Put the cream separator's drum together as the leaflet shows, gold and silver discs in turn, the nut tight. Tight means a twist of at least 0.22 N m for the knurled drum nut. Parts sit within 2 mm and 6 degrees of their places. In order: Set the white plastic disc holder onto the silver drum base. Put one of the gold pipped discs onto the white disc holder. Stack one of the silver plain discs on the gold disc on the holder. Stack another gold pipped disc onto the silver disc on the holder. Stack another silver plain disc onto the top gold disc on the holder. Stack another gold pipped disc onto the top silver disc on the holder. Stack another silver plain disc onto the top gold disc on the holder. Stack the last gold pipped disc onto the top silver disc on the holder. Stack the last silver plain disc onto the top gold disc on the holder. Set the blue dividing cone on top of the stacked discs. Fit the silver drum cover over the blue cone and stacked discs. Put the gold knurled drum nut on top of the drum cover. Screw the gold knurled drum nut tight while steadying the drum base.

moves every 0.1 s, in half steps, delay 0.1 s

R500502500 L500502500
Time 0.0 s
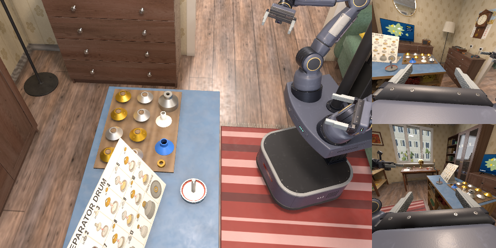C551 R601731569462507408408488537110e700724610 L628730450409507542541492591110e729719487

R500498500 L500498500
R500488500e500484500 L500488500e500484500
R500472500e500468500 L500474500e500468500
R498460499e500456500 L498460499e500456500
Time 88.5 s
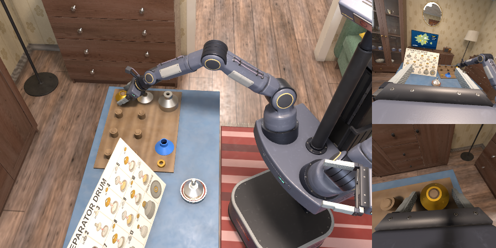C551 R425797528428568514519500598089e529715501 L592701359404507527526492596110e685690412

R502502501
hold
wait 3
R503488499
R503472499
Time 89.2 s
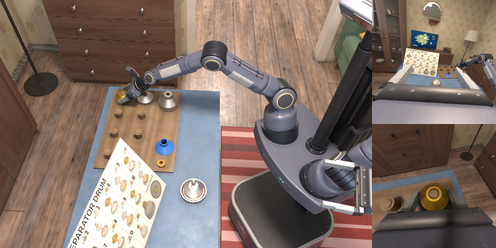C551 R425797528428568514520500598075e529714500 L592701359404507527526492596110e685690412

R506444496500498500500
R512424488500496500500e534454489
R525414465500492500500
R538420445500488500500
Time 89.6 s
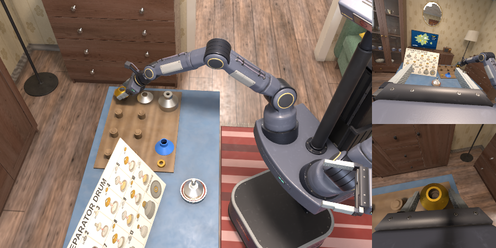C551 R427782525428568512516500599075e535706498 L592701360404507527526492596110e685690412

R552446425500484500500
R558470414500480500500
R564490406500478500500
R564500406498478499500
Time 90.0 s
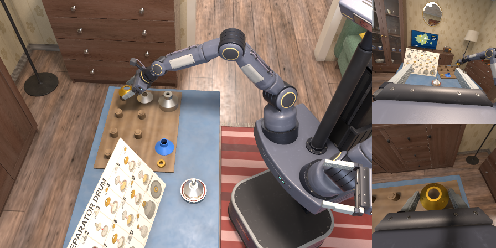C551 R437774510427568504505500600075e547694496 L592701359404507527526492596110e685690412

R565502404498478499500
R565502404500478500500
R566502402500478500500
R564502406500478500500
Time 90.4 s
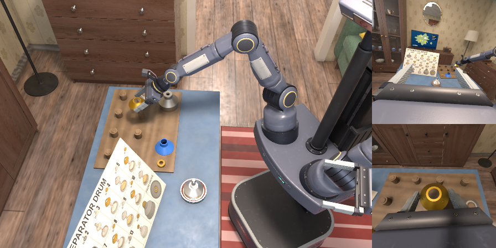C551 R451774490427568493490500599075e557688496 L592701359404507527526492596110e685690412

R567502405500478500500
R566502407500478500500
R564502406500478500500
R564504406498478499500
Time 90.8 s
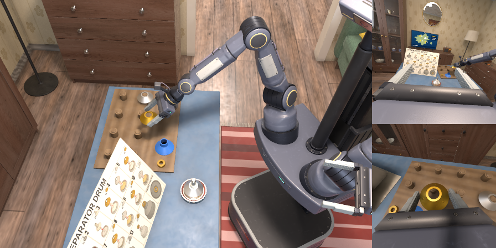C551 R466774468429568480472499596075e564684495 L592701359404507527526492596110e685690412

R567504405498478499500
R566502407500478500500
R564502406500478500500
R567504405500478500500
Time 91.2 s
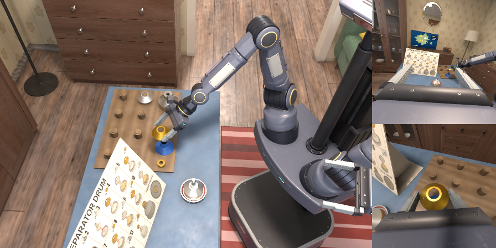C551 R478774451433568470459500591075e570682491 L592701359404507527526492596110e685690412

R566504407500478500500
R565502409500478500500
R565504409498478499500
R566504407498478499500
